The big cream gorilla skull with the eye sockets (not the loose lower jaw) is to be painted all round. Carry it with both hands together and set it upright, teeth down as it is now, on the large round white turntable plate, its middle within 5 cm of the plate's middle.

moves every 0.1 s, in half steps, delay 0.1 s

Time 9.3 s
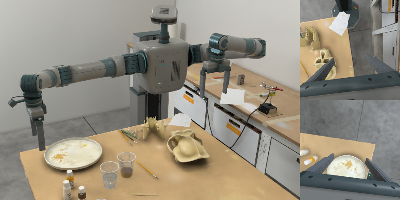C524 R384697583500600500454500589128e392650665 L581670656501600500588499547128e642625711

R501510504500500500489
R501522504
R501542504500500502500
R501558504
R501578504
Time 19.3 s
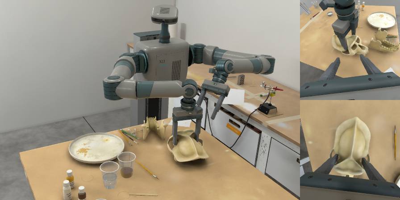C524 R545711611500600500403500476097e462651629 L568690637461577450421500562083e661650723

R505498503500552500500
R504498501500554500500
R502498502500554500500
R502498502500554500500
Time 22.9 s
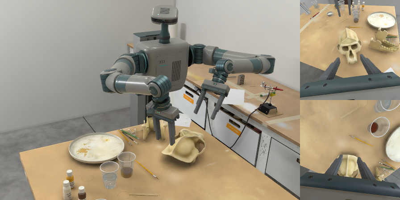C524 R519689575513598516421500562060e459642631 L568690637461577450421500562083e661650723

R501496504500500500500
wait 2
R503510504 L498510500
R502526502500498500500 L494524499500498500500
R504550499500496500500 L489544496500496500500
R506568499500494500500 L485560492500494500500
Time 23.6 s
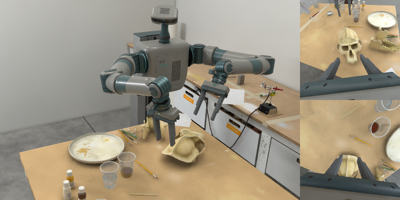C524 R519692575512598516421500561060e459644630 L567693637461577449421500561083e660652722

R508590501500492500500 L480580489498492500500e485546480
R510602503500492500500 L478592487498492500500
R513602506 L478592487
R514592510 L482584488
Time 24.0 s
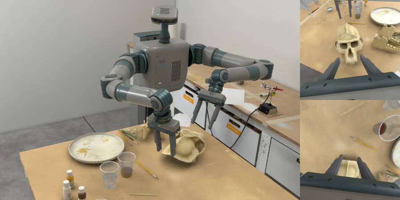C524 R521705575512598517419500558060e459649630 L564704635463577448419500558083e659657720

R517570518 L486568490
R518550526 L491556493
R520530527 L492542497500500500500
R518514526 L495530497
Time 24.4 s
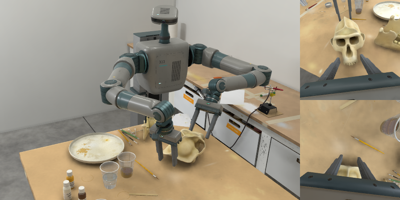C524 R523716577511598517418500558060e459656630 L562715633463577447418500558083e656665718

R513506518 L498518498
L500508500
R503498508
L501498504500500500492
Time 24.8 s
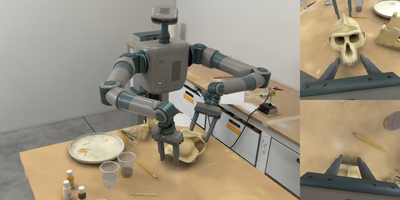C524 R525718579512598517418500558060e458657630 L562719632463577447418500558083e655668717

L501498504
hold
L500498502500500500492
hold
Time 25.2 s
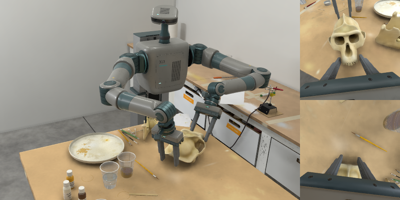C524 R525718580512598517418500558060e458657630 L561719632463577448418500558066e655668717

L500498502500500500492
hold
L501498504500500500492
hold
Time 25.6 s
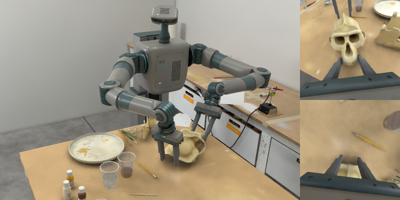C524 R525718580512598517418500558060e458657630 L561719632463577448418500558062e655668717

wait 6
L503498504
hold
hold
R503498506 L500496502
R503498508 L500496500
R505498509 L498496498
hold
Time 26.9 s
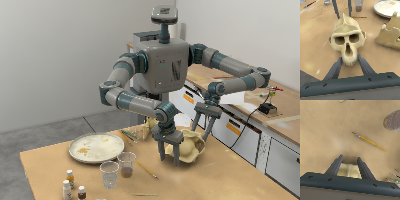C524 R525718580512598517418500558060e458657630 L562719632463577448418500558062e655668717

R503498508 L495496497
R505498509
R505494509 L495494497
R505488509 L495488497
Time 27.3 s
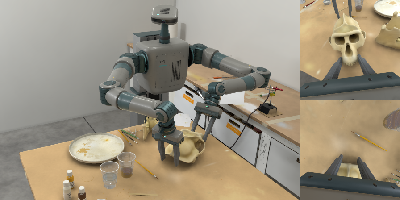C524 R525718580511598517418500558060e457657630 L562719632463577448418500558062e655668717

R505476509 L495476497
R505460509 L495458497
R505444509 L496442499
R505432509 L496430499
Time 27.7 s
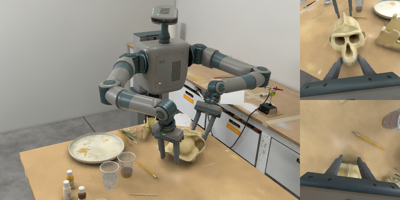C524 R525715580511598517419500558060e457656630 L562716631464578449418500558062e655666716

R505430509 L496428499
R507436509 L494434499
R507452509 L494450499496500503500
R507468509
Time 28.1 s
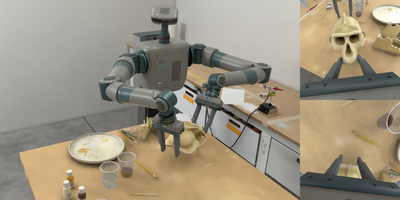C524 R525705580511598517419500558060e458652630 L562706632464578449418500557062e655661716

hold
hold
L496492499
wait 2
R503482510 L494480499
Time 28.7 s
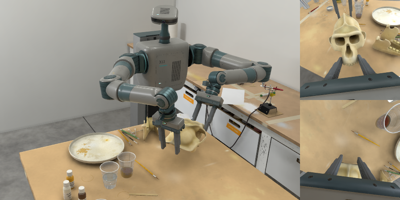C524 R525703580511598517419500558060e458650630 L562704631464578448418500557062e655659716

R499468508 L490466499
R487448510 L478448499
R473436510 L462434502
R447430512 L436428503
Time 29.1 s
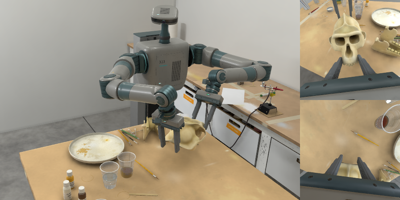C524 R524700580511598517419500558060e458648630 L561701631464578448418500557062e654657715

R419432516500502500500 L413430503498504502500
R395442517500506498500 L397440501498508502500e434460447
R382452519500508498500 L387450500498510502500e425466444
R372464523502512498500 L384462497496514503500e421474445
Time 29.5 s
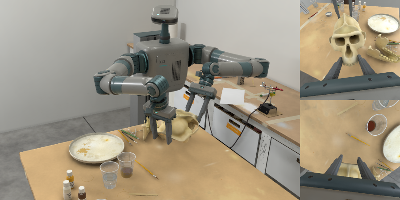C524 R514690581511598516419500559060e450645632 L551692632463578449419500558062e648650710

R368472525502514500500 L382472497496516503500
R363480530502518500500 L384478495496520503500
R361486532502520500500 L384480495498522502500
R359490533502522500500 L384484495498522502500
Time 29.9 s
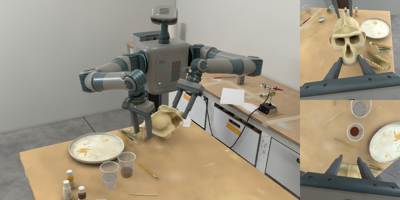C524 R491686584513598515424500566060e429645639 L531687631459578452424500565061e633646700

R359492533502522500500 L384488493498524502492
R358494535502524500500e400508559 L383492491498524502500
R360494537502524500500 L383494491498524502500
R360498537502524500500 L383494491498524502500
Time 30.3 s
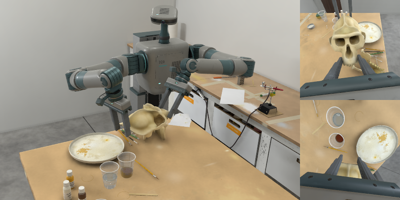C524 R468686588515598514433500574060e412647648 L514686630454578458433500574061e620646693

R360502539502524500500 L383498491498524502500
R364504534500522500500 L381504491496522503500
R364510534500522500500 L383510491496522503500
R367518534500520500500 L381516491496520503500
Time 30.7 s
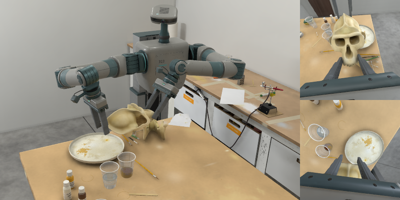C524 R449686592517598513442500581060e402648656 L500687628449579464442499581061e610647689

R371528531502518500500 L384524493499518504500
R379542528502514500500 L386538496499514504500
R388554524502512500500 L391550500498510502500
R406564520500508500500 L405562500496508503500
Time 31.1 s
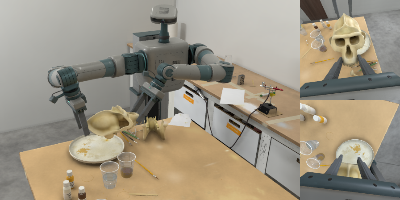C524 R429690596518598511450499587060e392651666 L482691627446578470450499587061e595650686

R425570515 L421570501
R451570511 L444572502
R471568508 L462568504
R487558506 L478558503
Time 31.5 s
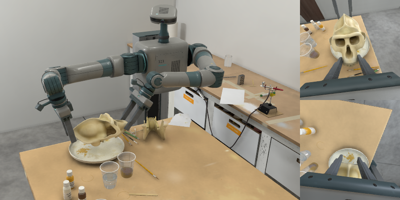C524 R414703598519598511453499588060e386655673 L469703627445578471453500588061e583658684

R495548507 L486546504
R501536506 L490536503
R503526506 L492524503
R505518505 L494516503
